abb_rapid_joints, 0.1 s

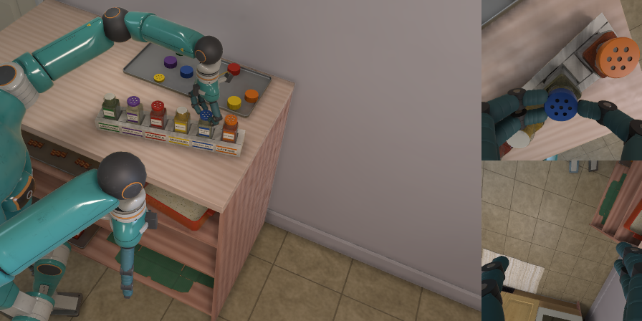R joints 158 72 -104 80 -56 105 129, 509 -252 1150, 0 0 -100, 0 100 0, 126, tips 0 -75 146, 12 74 147, -12 74 147. L joints 122 71 -80 76 -76 97 -20, 590 297 985, 0 0 -100, 61 -80 0, 30, tips 0 25 130, 12 -22 130, -12 -23 131. Torso joints 384. Base. Camera 666 -685 1947, 3 65 -76, 100 5 8
T_ROB_R: MoveAbsJ [157.6,71.7,-104.4,79.6,-56.0,105.1,128.6], vmax, fine, tool0;
T_ROB_R: g_MoveTo 126.1;
T_ROB_R: Set_thumb [0.0,-74.9,145.6];
T_ROB_R: Set_index [11.5,73.6,146.7];
T_ROB_R: Set_middle [-11.5,73.6,146.7];
T_ROB_L: MoveAbsJ [122.0,71.2,-80.4,76.1,-76.0,97.4,-20.1], vmax, fine, tool0;
T_ROB_L: g_MoveTo 30.1;
T_ROB_L: Set_thumb [0.0,24.7,129.6];
T_ROB_L: Set_index [11.5,-22.4,130.4];
T_ROB_L: Set_middle [-11.5,-22.6,130.5];
Set_torso [384.0];
Set_base [0.0,0.0,0.0];

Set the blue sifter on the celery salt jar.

T_ROB_L: g_MoveTo 15.1;
T_ROB_L: Set_thumb [0.0,23.1,128.8];
T_ROB_L: Set_index [11.5,-20.9,129.9];
T_ROB_L: Set_middle [-11.5,-21.0,129.7];
Set_base [-0.1,0.0,0.0];
